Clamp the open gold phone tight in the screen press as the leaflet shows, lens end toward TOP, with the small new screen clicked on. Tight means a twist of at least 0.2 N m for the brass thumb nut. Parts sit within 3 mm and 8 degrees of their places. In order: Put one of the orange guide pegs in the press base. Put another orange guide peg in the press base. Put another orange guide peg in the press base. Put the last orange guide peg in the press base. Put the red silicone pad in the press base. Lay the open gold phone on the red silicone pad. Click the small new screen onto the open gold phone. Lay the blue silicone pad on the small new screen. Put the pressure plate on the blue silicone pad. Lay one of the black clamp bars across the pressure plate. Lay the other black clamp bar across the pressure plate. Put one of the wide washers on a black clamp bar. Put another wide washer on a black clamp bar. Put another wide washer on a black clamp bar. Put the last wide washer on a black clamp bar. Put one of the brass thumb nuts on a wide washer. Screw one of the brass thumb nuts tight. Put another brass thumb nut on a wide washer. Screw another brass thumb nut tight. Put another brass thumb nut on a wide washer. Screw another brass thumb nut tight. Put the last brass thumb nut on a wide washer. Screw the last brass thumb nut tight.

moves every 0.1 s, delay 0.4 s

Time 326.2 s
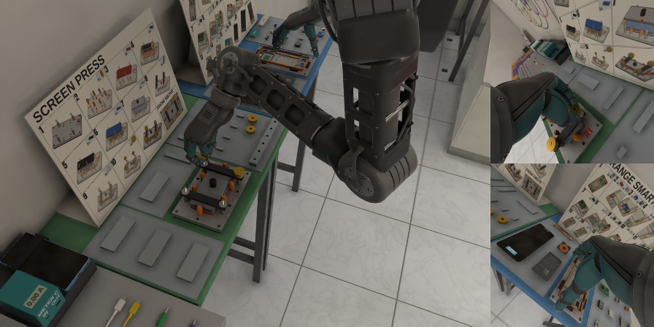C547 R542679527500600500402500521096t515488623i521606624m504606625r487607622e635597478 L481684424501600500568499573017t515470624i524437626m506439625r490457555e560638375

L500506499
L500502499
hold
hold
L500503499
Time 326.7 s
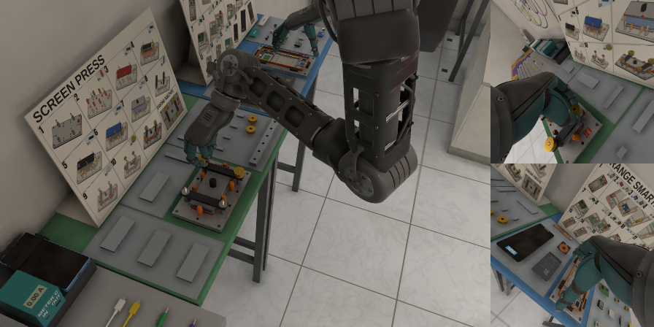C547 R542679527500600500402500521096t515488623i521606624m504606625r487607622e635597478 L481686424501600500568499574017t515470624i524437626m507439625r490457555e560638375

L500506499500503500500
L499505499500522500500e494499470
L499502499500543500500t503482494m499505498e487496442
L499502499500555501500
L499502499500558501500
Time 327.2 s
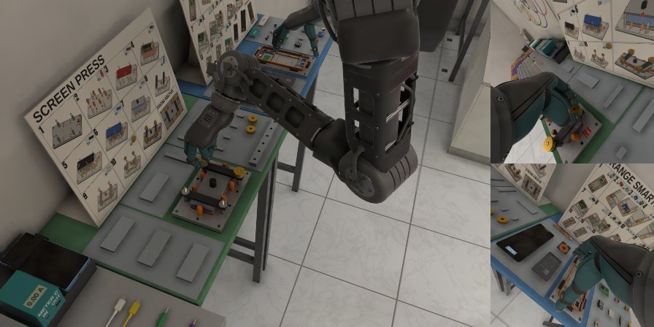C547 R542679527500600500402500521096t515488623i521606624m504606625r487607622e635597478 L481686424501600500568499573016t514470624i525438626m507439625r490457555e560638375

L499502500500558500500e462477429
L500502500501554500500t502486496i498507497m500503499
L500502499501535500500t501495499i499502499m500501500
L500502499501515500500t500501500i500499500m500499500
Lt499503500i500498500m500496500
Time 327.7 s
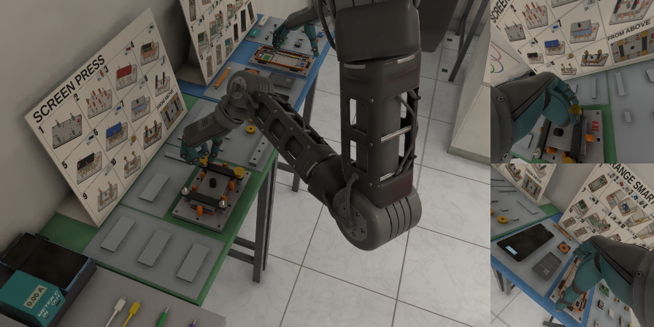C547 R542679527500600500402500521096t515488623i521606624m504606625r487607622e635597478 L481687424500600499600500503016t515471624i525439625m506440624r490457555e553634349

Lt499505500i500496500m500494500
Lt499507500i500492500m500491501r500502505
Lt500504500r500501505
Lt500501500i499496500r500501505
Lm501498500r500501506
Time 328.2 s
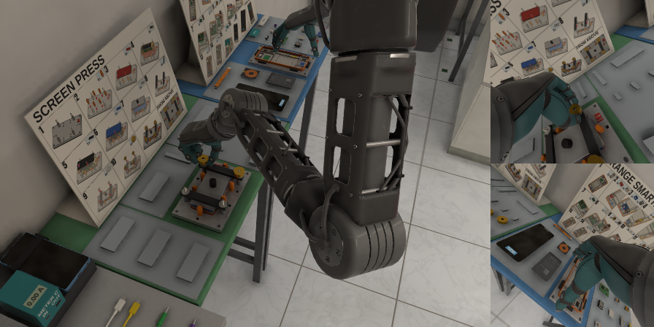C547 R542679527500600500402500521096t515488623i521606624m504606625r487607622e635597478 L481687424500600500592500462021t515473624i525436625m506438624r490457555e541626332

Lr500501505
L501500501r500501504
Lr500500502
hold
hold
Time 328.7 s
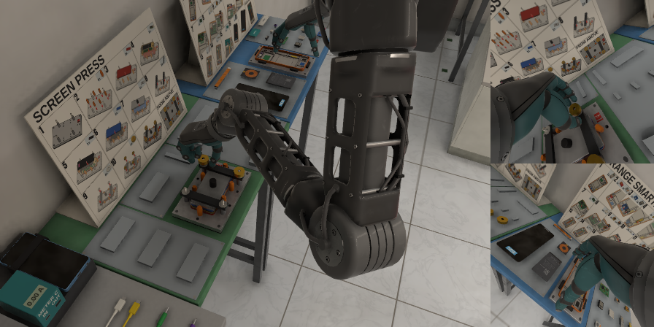C547 R542679527500600500402500521096t515488623i521606624m504606625r487607622e635597478 L481687424500600500592500462033t515477624i524429625m506430625r490459563e541626332

L489500497
L479500495
L478499497
L484499501
L490500506t502496499
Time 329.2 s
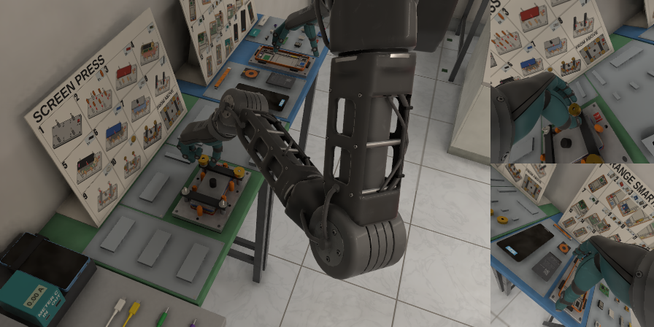C547 R542679527500600500402500521096t515488623i521606624m504606625r487607622e635597478 L481687424500600500592500462033t515477624i524429625m507429625r490460566e542627332

L492500510t503495499
L496500513
L500500514500500500500t504497500
L505500513
L509500511t505501501
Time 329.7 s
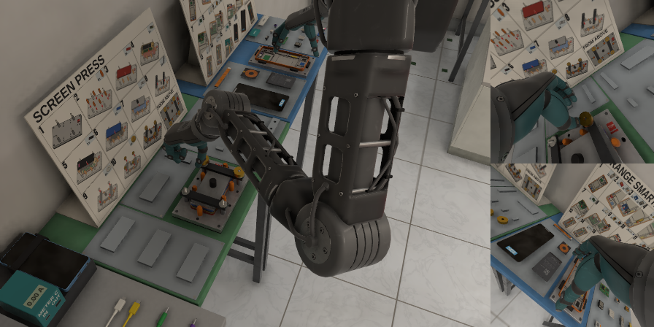C547 R542679527500600500402500521096t515488623i521606624m504606625r487607622e635597478 L472687424500600500592500462033t513478624i524429625m507429625r490460566e537627333

L513501507t505503501
L515501504t504505501
L515502499t503507501
L512502494t501508501
L507502487t498509502e501493487
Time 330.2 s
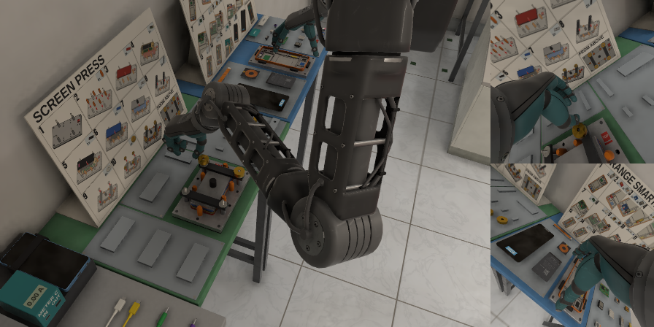C547 R542679527500600500402500521096t515488623i521606624m504606625r487607622e635597478 L473687429500600500592500462027t515471623i524429625m507429625r490460566e536630338

L502501483t496508501
L495500482t494506501
L489501483t491502500
L485500489t491497500
L486499498t493493499
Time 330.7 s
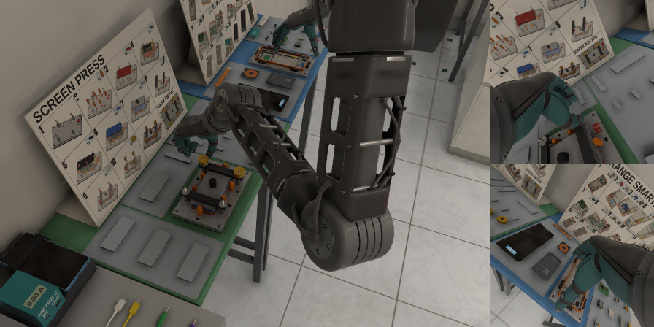C547 R542679528500600500402500521096t515488623i521606624m504606625r487607622e635597478 L478687428500600500592500462033t522477625i524429625m507429625r490460566e539629337

L490500506t497494499
L493500510t499495499
L496500512t501496499
L500500513t504496500
L505500512t505498500
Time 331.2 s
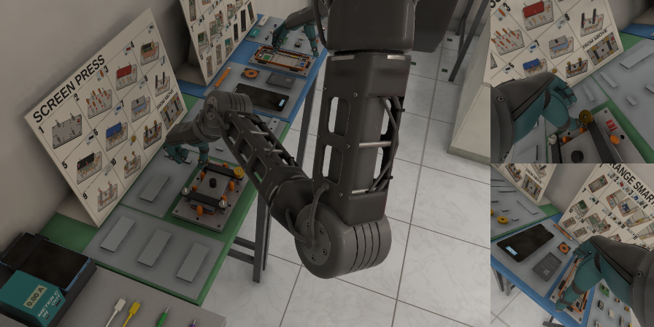C547 R542679527500600500402500521096t515488623i521606624m504606625r487607622e635597478 L473687423500600500592500462036t512481625i524429625m507429625r490460566e537627332

L509500511t506500500
L512501507t507502501
L515501504t506505501
L515502499t505507502
L513502495t503509502
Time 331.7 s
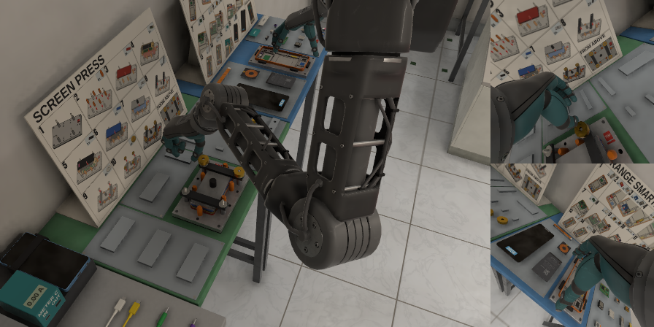C547 R542679527500600500402500521096t515488623i521606624m504606625r487607622e635597478 L472687428500600500592500462028t511472623i524429625m507429625r490460566e535630337

L508502488t500511502
L503502483t497511501
L496501481t494509501
L490501482t492505500
L485500489t490499500
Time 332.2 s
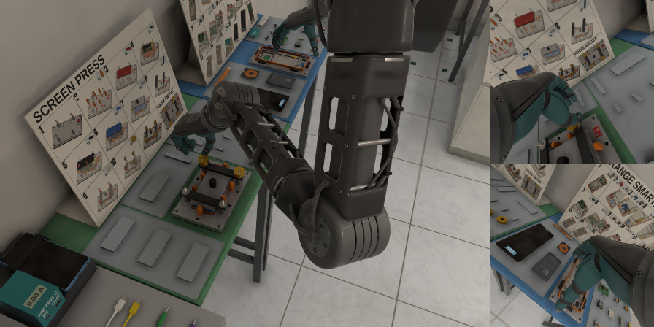C547 R542679528500600500402500521096t515488623i521606624m504606625r487607622e635597478 L478687430500600500592500462028t521472624i524429625m507429625r490460566e539630338

L485500498t492494499
L490500506t496494499
L494500509t500494499
L496500511t502495500
L499500513t504495500
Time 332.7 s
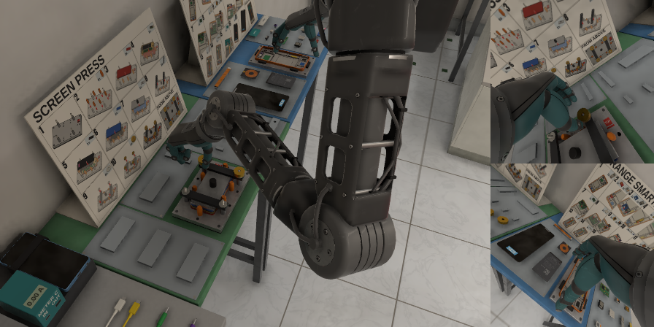C547 R542679527500600500402500521096t515488623i521606624m504606625r487607622e635597478 L474687423500600500592500462040t514484625i524429625m507429625r490460566e538627332

L504499513t506495500e498504508
L509500512t507497500
L513501508t508501501
L515501504t507503501
L515501499t505506501
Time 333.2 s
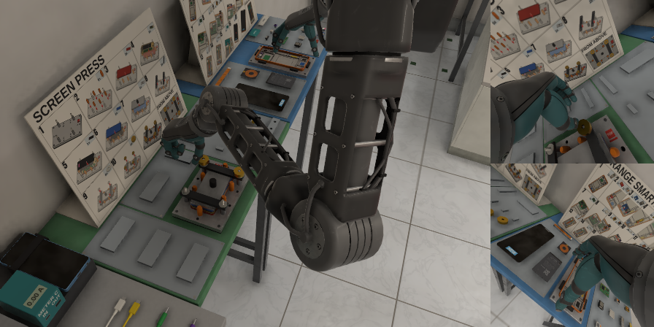C547 R542679527500600500402500521096t515488623i521606624m504606625r487607622e635597478 L471687427500600499592500462031t509476624i524429625m507429625r490460566e536629337

L512501494t502508501
L508502488t500510502
L503502483t497510502
L496502481t494509501
L490502482t491506501
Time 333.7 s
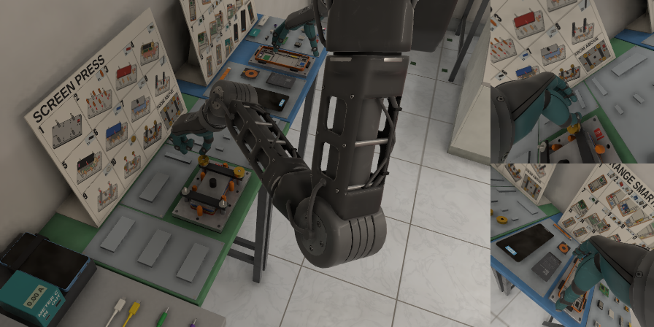C547 R542679528500600500402500521096t515488623i521606624m504606625r487607622e635597478 L476687430500600500592500462026t520470623i524429625m507429625r490460566e537630338

L485500489t490500500
L485499497t491495499
L489500505t495493499
L493500510t498493499
L496500512t500494499
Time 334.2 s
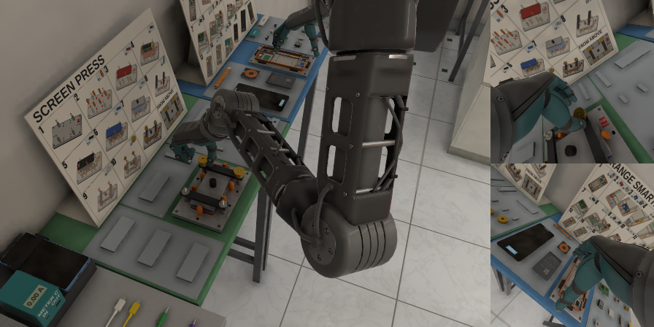C547 R542679527500600500402500521096t515488623i521606624m504606625r487607622e635597478 L476687423501600500592499462042t518486625i524429625m507429625r490460566e538627333

L500500512t503495499
L505500512t505497500
L508500510t506500500
L512501508t507502501
L514501504t507505501
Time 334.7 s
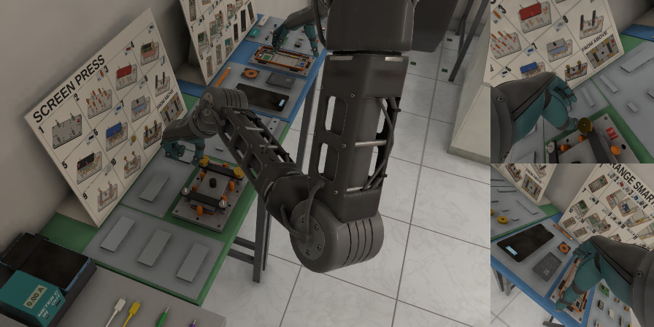C547 R542679527500600500402500521096t515488623i521606624m504606625r487607622e635597478 L471687426500600500592500462032t509476624i524429625m507429625r490460566e535628336

L515501499t505507502
L514501494t503509502
L515501485t500510502e506491484
L514501479t497510502
L508501483t495507501
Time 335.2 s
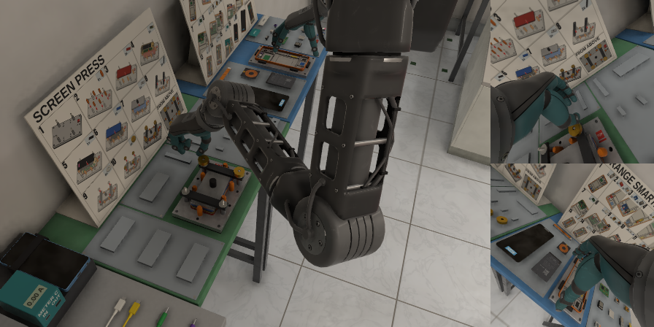C547 R542679527500600500402500521096t515488623i521606624m504606625r487607622e635597478 L475687430500600500592500462025t517469623i524429625m507429625r490460566e537630339

L503500493t496501500
L500500500t498497499
Lt499496499
hold
hold
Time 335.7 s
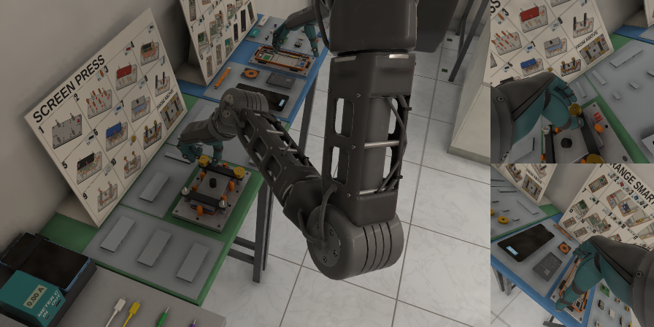C547 R542679527500600500402500521096t515488623i521606624m504606625r487607622e635597478 L481687424500600500592500462037t517481625i524429625m507429625r490460566e541627332

L489500498
L479501495t500499500
L478500496
L484500501
L490500507t501496500
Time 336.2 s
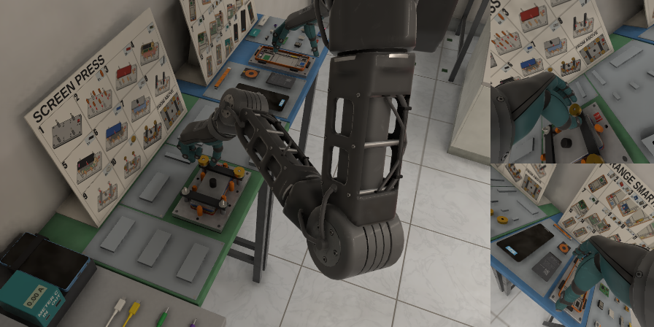C547 R542679527500600500402500521096t515488623i521606624m504606625r487607622e635597478 L481687424500600500592500462033t515478624i524429625m507429625r490460566e541626332

L493500510t501497500
L496499513t503496500
L500499514
L505500514t505497500
L510501511
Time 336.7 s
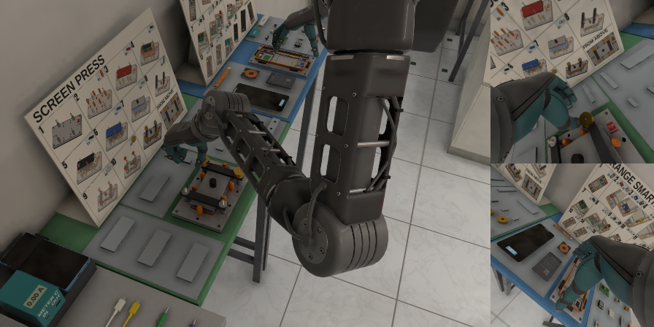C547 R542679527500600500402500521096t515488623i521606624m504606625r487607622e635597478 L472687424500600499592500462035t513479625i524429625m507429625r490460566e536627333

L512501507t504502500
L514501503t503504500
L514501499t502507501
L514501495t500509501
L514501486t498511502
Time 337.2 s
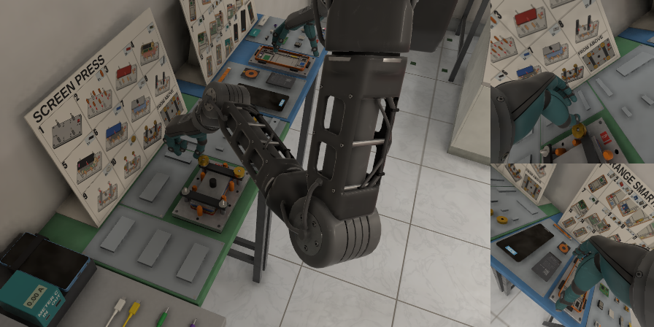C547 R542679527500600500402500521096t515488623i521606624m504606625r487607622e635597478 L473687429500600500592500462027t515471624i524429625m507429625r490460566e535630338

L514501479t496510501
L509501482t494509501
L503500492t496502500
Lt498497500
Lt500496500
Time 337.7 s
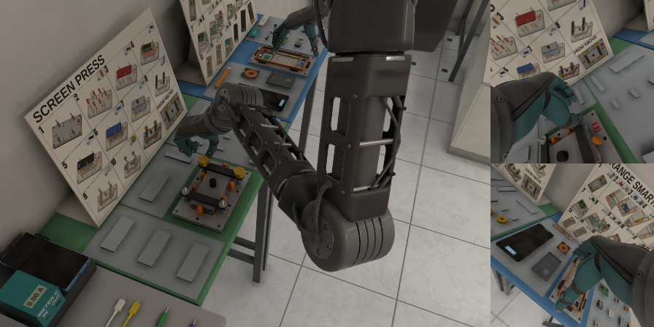C547 R542679528500600500402500521096t515488623i521606624m504606625r487607622e635597478 L480687427500600500592500462032t520476624i524429625m507429625r490460566e539629336

hold
hold
L489500498t500499500e490499498
L479500496
L478500496
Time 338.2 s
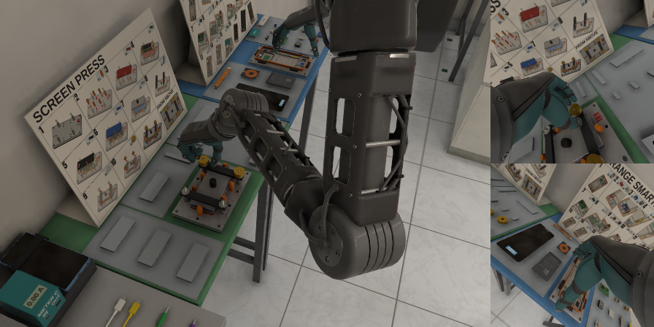C547 R542679527500600500402500521096t515488623i521606624m504606625r487607622e635597478 L481687424500600500592500462034t515478625i524429625m507429625r490460566e541626332

L484500501
L489500507t501494499
L492499511
L497500512t503496499
L501500513
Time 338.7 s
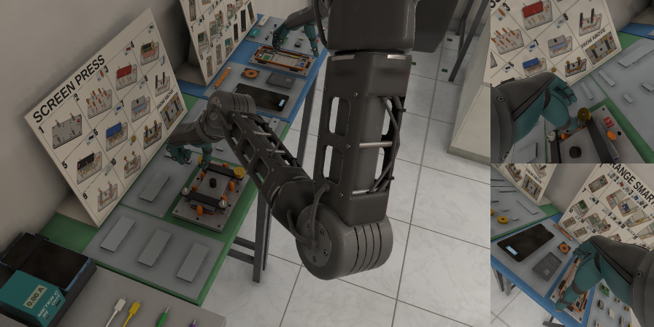C547 R542679527500600500402500521096t515488623i521606624m504606625r487607622e635597478 L474687422500600499592500462036t514480625i524429625m507429625r490460566e537626332

L505501512t504500500
L509501511
L512501508t504503501
L514501503t502505501
L513500498
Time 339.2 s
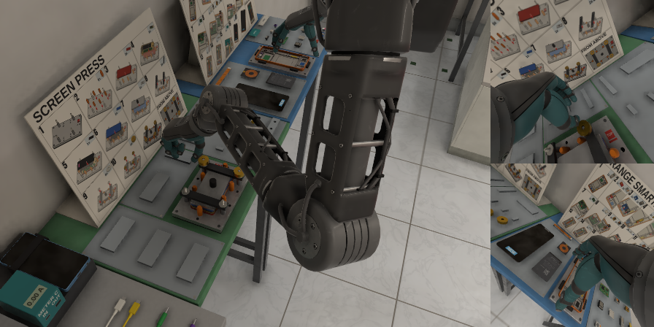C547 R542679527500600500402500521096t515488623i521606624m504606625r487607622e635597478 L471687427500600499592500462029t513473623i524429625m507429625r490460566e535629336

L513501494t500508502
L514501485t498509502
L514501479t496509502
L509500482t494508501
Lt497501500
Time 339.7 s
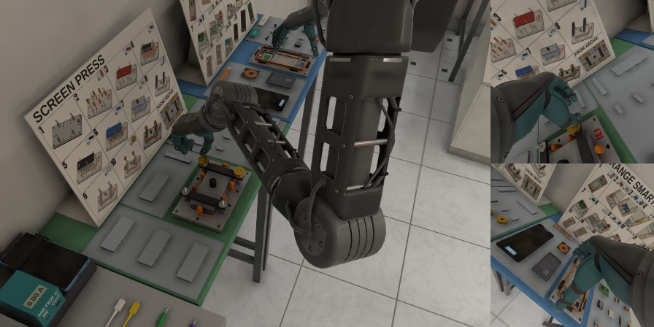C547 R542679528500600500402500521096t515488623i521606624m504606625r487607622e635597478 L477687430500600500592500462027t519471623i524429625m507429625r490460566e537630338

Lt499497499
hold
hold
hold
L500502500500482500500t500499500e515510517
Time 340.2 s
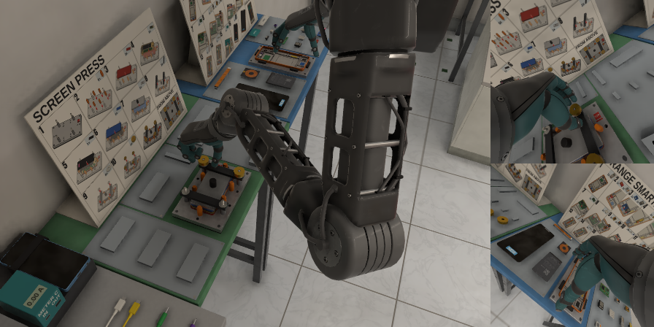C547 R542679527500600500402500521096t515488623i521606624m504606625r487607622e635597478 L481687424500600500592500462036t515481625i524429625m507429625r490460566e541626332

L501503500500464500500t500494499i500503499m500503499
L503502502500455499500t500499500i501500500m499500500
L501500501499455499500t500493499i500503500m500503500r500500499e531519555
L499499500499454500500t500502501i500500501m500499501r500500501
L500500500499454500500t500502500e507513551
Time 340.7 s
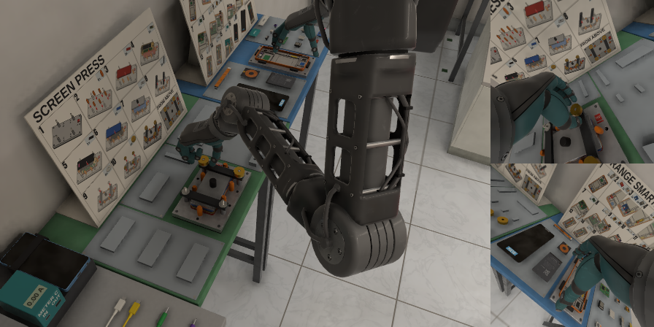C547 R541679527500600500402500521096t515488623i521606624m504606625r487607622e635597478 L481688424500600500597500477033t515477624i524429625m507429625r490460566e543628334

L501501501499454500500i500499500r500500501e499510550
L498501500499457500500t500495500i500506500m500505500
L500501501499472500500t500496500
L501501501499489500500t500496500m500506500
Lt500496500i500505500m500506500
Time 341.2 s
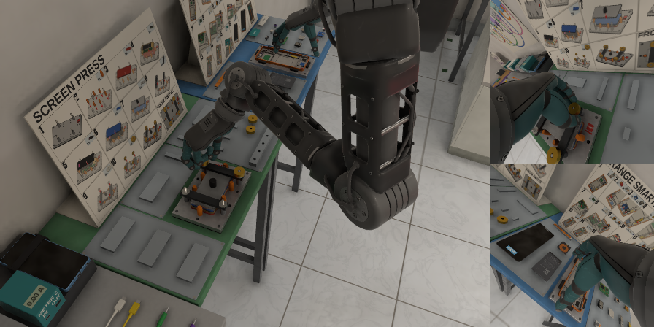C547 R542679527500600500402500521096t515488623i521606624m504606625r487607622e635597478 L482688424501600501584499554030t515475624i524431626m506430626r490460566e556637361

L500500499i500501500m500501500
Lt501485496i499508498m499506497r500500498
Lt503471488i498514494m499513493r500500497
Lt504464483i497519492m499518491
L500500499500503500500t503466484r500500497
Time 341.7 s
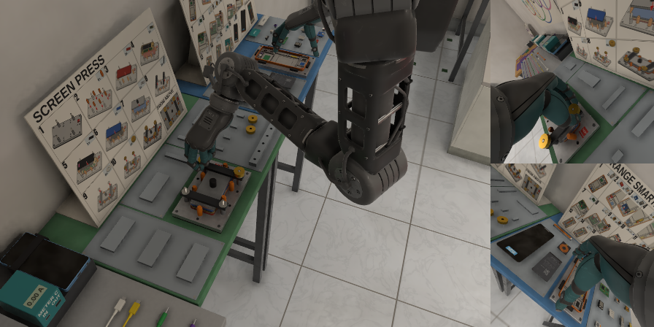C547 R542679527500600500402500521096t515488623i521606624m504606625r487607622e635597478 L481688424500600500562500578020t515472625i524437626m507436626r490460566e556638374

L500499499500520500500t504463482i496520492m499520491r500500497
L500499499500539500500t504461480i496521491m499521490e490496449
L500499498500550500500t504463482i496520492m499520491r500500497
L499499499501552500500t503467485i495519493m501515493
L499499499501552500500t502472488i494515494m501511495r500499497e472480435
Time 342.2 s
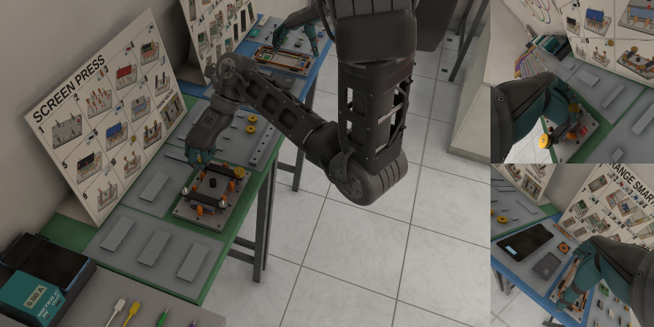C547 R542679528500600500402500521096t515488623i521606624m504606625r487607622e635597478 L481688424501600500565500576015t516468624i525439625m506437625r490460563e556638374

L499499499501553500500t501477491i496513495m502507497r500499497
L499500500501553500500t500481493i497512496m501506497
L500500500501552500500t499483494i497511496m501505498r500499498e452466452
L500500501501552500500t499485495i497511497m501505498
L500499501501552500500t500483495i497513496m500507498r500499499
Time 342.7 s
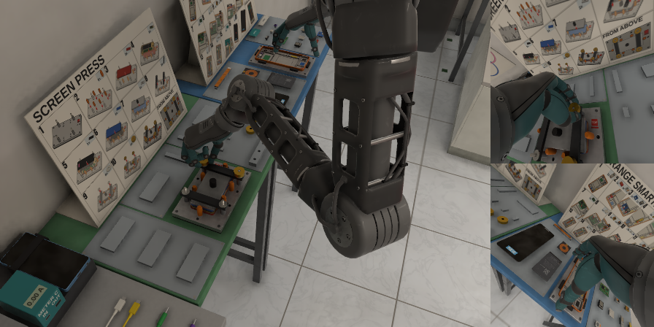C547 R542679527500600500402500521096t515488623i521606624m504606625r487607622e635597478 L481688424501600499600499498014t517468624i525437626m505440625r490459559e548633345

L500499501501550500500t501477492i497516495m500510496
L500500501501547499500t502475490i497516494r500499500
L500500500501544499500t502477491
L499499500501541499500t502478492i496514495m501509496
L499499500501537500500t501485495i497509497m501506497
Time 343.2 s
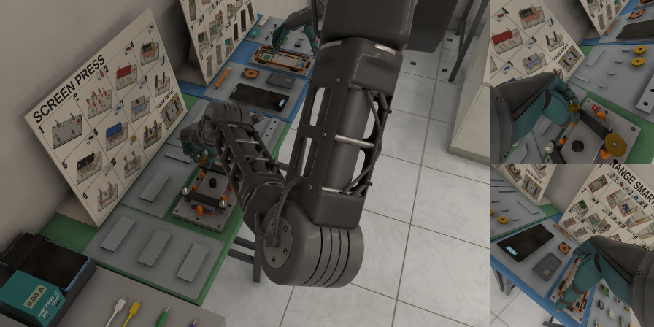C547 R542679527500600500402500521096t515488623i521606624m504606625r487607622e635597478 L481688424499600499559499419015t515469624i525438626m505438625r490458556e524617322

L500499500500523500500t500496499i499503499m500502499
Lt500501500i500499500m499499500
Lt500504500i500498500m499497500
Lt500505500i500494500m500495500r500501500
Lt500508500i499492499m501492500r500502504
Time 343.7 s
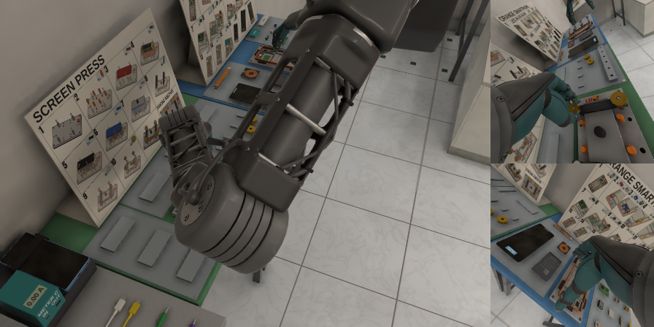C547 R542679527500600500402500521096t515488623i521606624m504606625r487607622e635597478 L481688424499600500491500400015t515468624i525437626m506438625r490457556e500603322

L500500500t500505500i499494499r500503506
Lt500502500i499498500m501497500r500502508
L500500500500497500500
L500500500500483500500r500500504e520510494
L501500500500469500500
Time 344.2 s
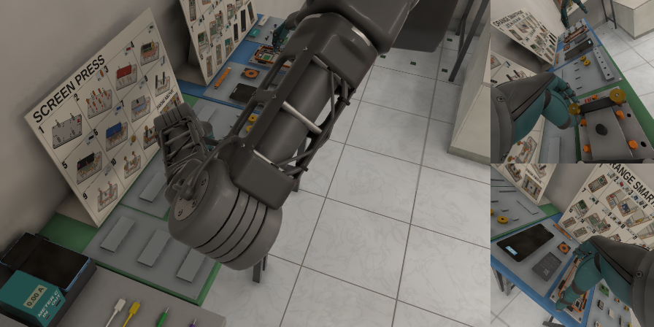C547 R542679527500600500402500521096t515488623i521606624m504606625r487607622e635597478 L481688424500600500489500401030t515476624i525430625m505431625r490458558e498602323

L503500500500460499500
L501499501500456500500
L500499501500453500500
L500499500500449501500
L499500500499445501500
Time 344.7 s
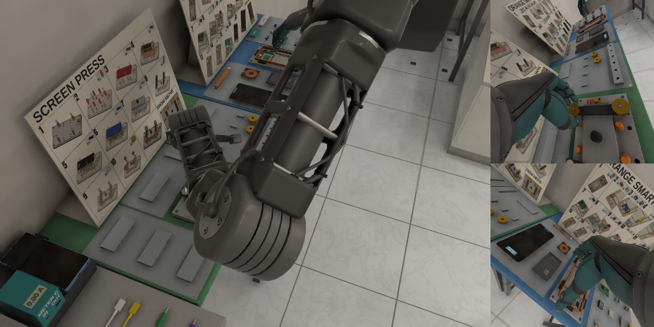C547 R542679527500600500402500521096t515488623i521606624m504606625r487607622e635597478 L481688424500600499517499401031t515476624i524430626m506430625r490460566e505605321

L499500500499443501500
L500499500499442501500
L500499500499443501500e548532560
L499500501499443500500
L499500501499443500500e524521569
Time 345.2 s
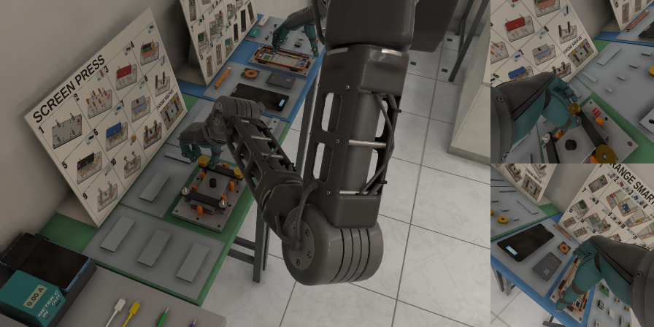C547 R542679527500600500402500521096t515488623i521606624m504606625r487607622e635597478 L481688424501600500587499450031t515476624i524430626m506430625r490460566e531621326

L500499501499443500500e515515569
L499499501499443500500
L499501501499445500500t500496500i499506500m500505500e501505566
L501501502499463500500
Lt500496500i500507500m500505500
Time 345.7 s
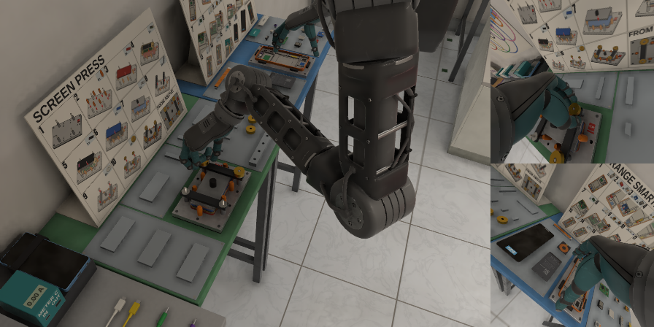C547 R542679527500600500402500521096t515488623i521606624m504606625r487607622e635597478 L482688424501600501588498547031t515476624i524430626m506430625r490460566e554636356

L500500499499497500500t500496500i500507499m500505500
Lt500499500i500506499m500505500
Lt500501500i500501500m500505500
Lt500499500i500501500m500501500
Lt502483496i499508498m500506497r500500499
